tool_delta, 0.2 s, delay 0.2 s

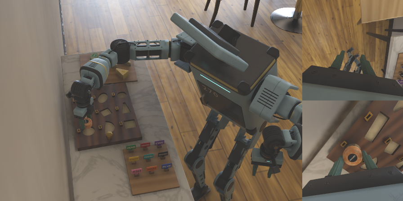R -299 1356 1308, 0 100 1, 34 -1 94, 55. L 450 1259 939, 0 100 0, -99 0 16, 48. Base. Camera 1441, 1 68 73, 100 -1 0

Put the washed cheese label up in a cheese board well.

R493501533500500501490 L500500500 B500500500
